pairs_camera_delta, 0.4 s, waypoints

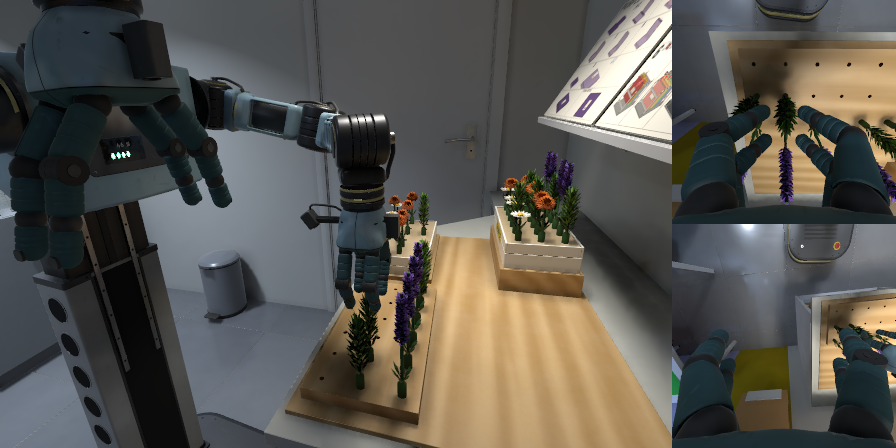R -149 -9 268, 6 95 32, 42 -31 85, 112, tips 19 -66 131, 19 66 131, -19 66 131, -19 -66 131. L 45 102 515, 7 95 32, 33 -32 89, 27, tips 18 22 131, 19 -22 131, -19 -22 131, -19 21 131. Base. Camera 413, -6 -95 -32

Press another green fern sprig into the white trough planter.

R: position x=+0 y=+0 z=+0 thumb thumb_x=+0 thumb_y=+0 thumb_z=+0 index index_x=+0 index_y=+0 index_z=+0 ring ring_x=+0 ring_y=+0 ring_z=+0 | L: position x=+2 y=+22 z=+8 rotation rx=-0.1 ry=+0.0 rz=+0.0 grip=-5 thumb thumb_x=+0 thumb_y=-1 thumb_z=+1 index index_x=+0 index_y=+1 index_z=+1 middle middle_x=+0 middle_y=+1 middle_z=+1 ring ring_x=+0 ring_y=+0 ring_z=+1 | base forward=+0 left=+0 turn_left=+0.0
